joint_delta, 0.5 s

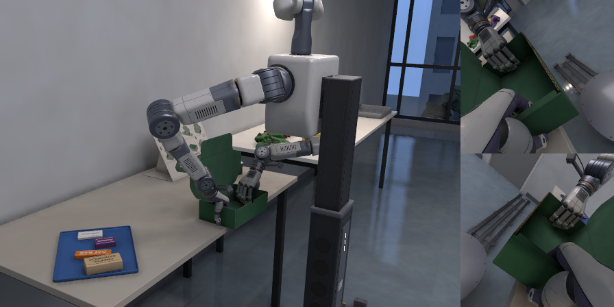R joints -12 32 -26 105 63 -61 -73, 284 -130 796, 1 8 -100, 3 100 8, 10, tips 16 35 123, 21 58 125, 4 61 124, -12 60 121, -27 68 109. L joints 70 37 -140 106 7 -8 41, 289 115 796, 0 2 -100, 2 100 2, 7, tips 16 -33 124, 21 -54 124, 4 -58 124, -13 -55 122, -28 -68 109. Torso joints 849. Base. Camera -541 1512 1509, 48 -84 -26, -86 -50 3

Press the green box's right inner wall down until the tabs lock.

R515487473514403476573490t500506499i500498500m500500500r500500500l500499500 L493498501490499499499493t503492498i500501500m500499500r500502499l500500500
